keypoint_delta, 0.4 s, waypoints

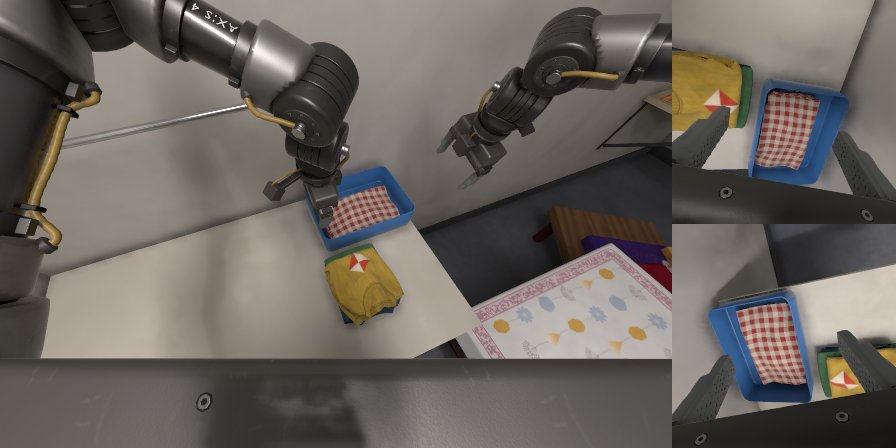R 288 428 460, -9 97 24, 36 26 -90, 99. L -45 428 349, -9 97 24, -36 -26 90, 99. Base. Head 0 56. Camera 759, 0 83 56, 100 0 0

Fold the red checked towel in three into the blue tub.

done
